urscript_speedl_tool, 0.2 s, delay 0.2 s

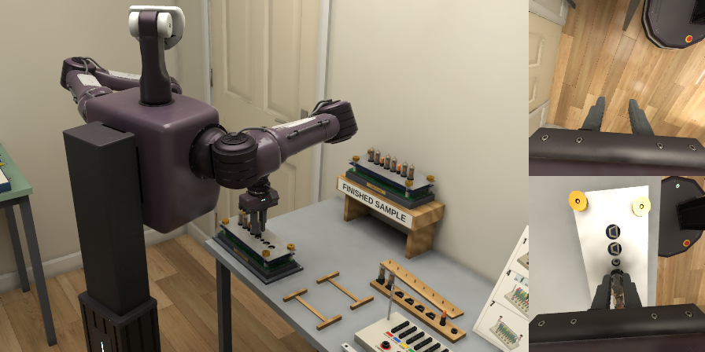R -11 843 1436, 0 100 0, -82 0 -57, 17. L -307 779 1732, 0 100 0, -62 0 -78, 36. Base. Camera 1741, 0 42 91, 100 -1 0

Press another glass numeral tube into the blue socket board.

speedl(in_tool([0.001, -0.002, 0.016, 0.00, 0.00, 0.00]), a=5) # right
rq_move(237) # right
speedl(in_tool([0.000, 0.000, 0.000, 0.00, 0.00, 0.00]), a=5) # left
rq_move(173) # left
set_base([0.000, 0.000, 0.00])
